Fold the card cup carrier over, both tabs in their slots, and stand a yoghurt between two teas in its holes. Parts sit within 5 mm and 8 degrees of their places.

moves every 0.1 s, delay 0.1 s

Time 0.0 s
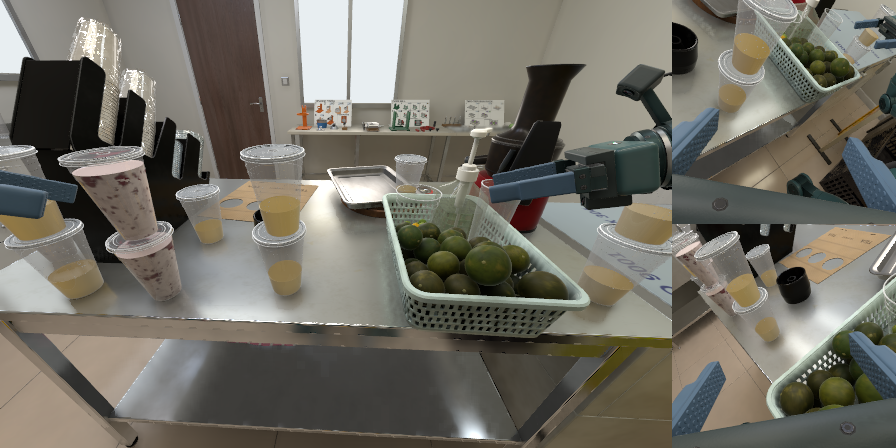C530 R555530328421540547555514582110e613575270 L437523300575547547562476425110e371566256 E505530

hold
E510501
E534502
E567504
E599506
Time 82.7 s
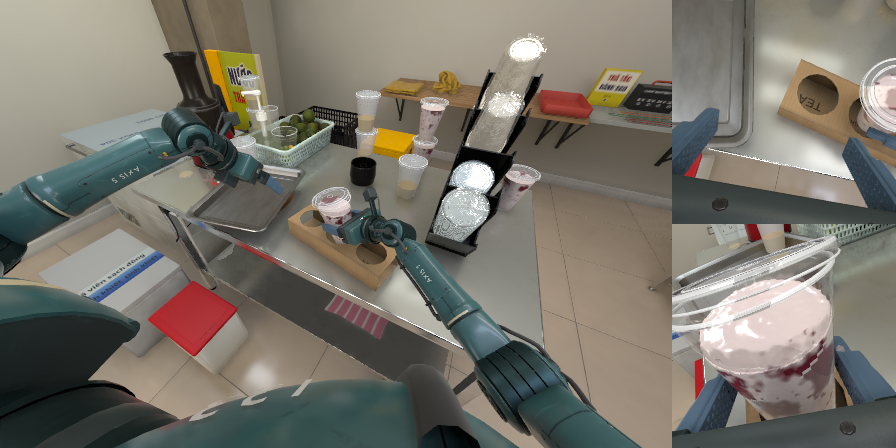C542 R499612379437538568573499569077e560592271 L455582377529580552588500452110e386553297 E518542

hold
hold
hold
hold
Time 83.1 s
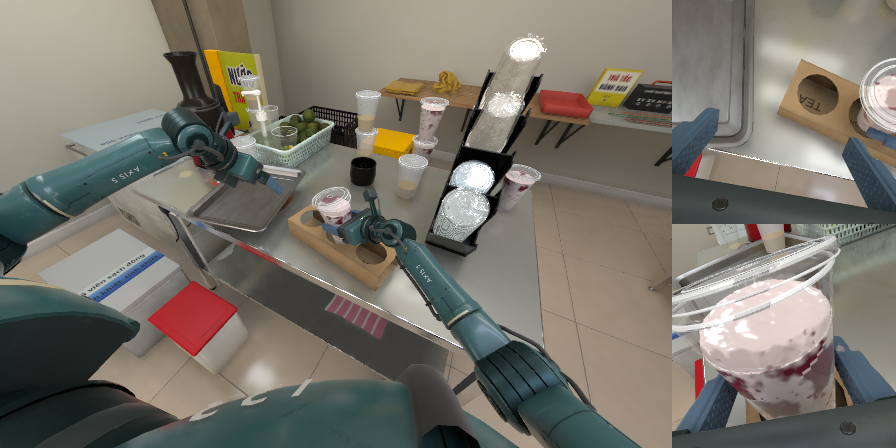C542 R499612379437538568573499569077e560592271 L455582377529580552588500452110e386553297 E518542

hold
hold
hold
hold
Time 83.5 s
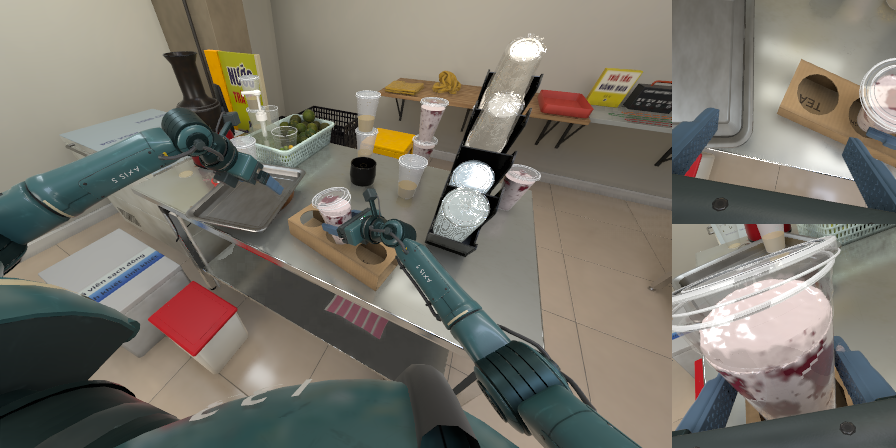C542 R499612379437538568573499569077e560592271 L455582377529580552588500452110e386553297 E518542

hold
hold
hold
hold
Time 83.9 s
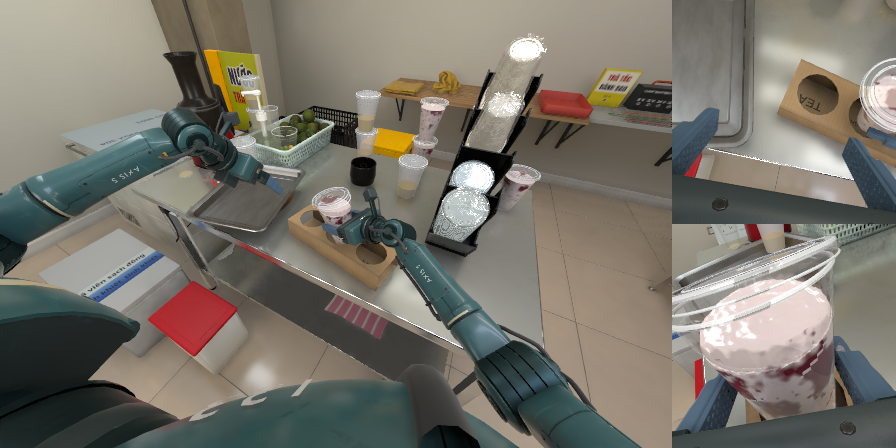C542 R499612379437538568573499569077e560592271 L455582377529580552588500452110e386553297 E518542

hold
hold
hold
hold
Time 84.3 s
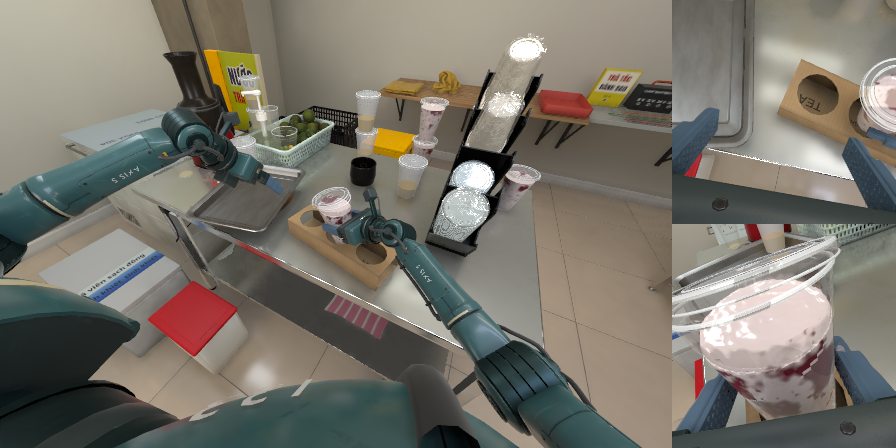C542 R499612379437538568573499569077e560592271 L455582377529580552588500452110e386553297 E518542

hold
R500498500
R500497500
R500495500
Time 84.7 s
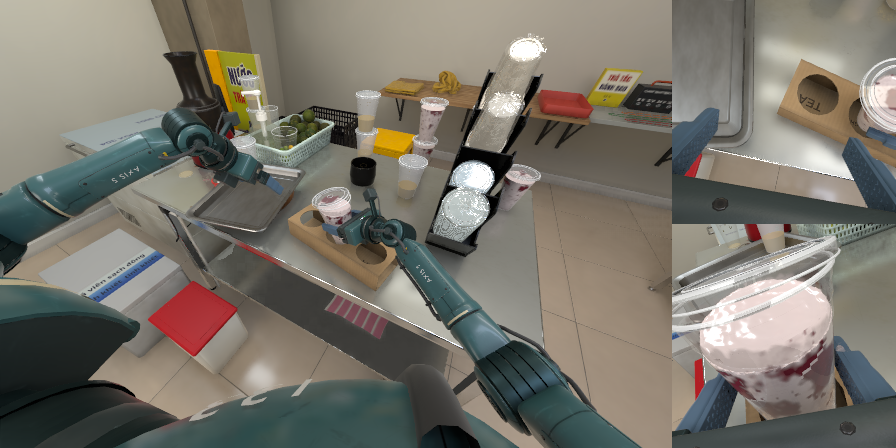C542 R499611379437538568573499569077e560592271 L455582377529580552588500452110e386553297 E518542

R499495500
R499495501
R499495501
hold
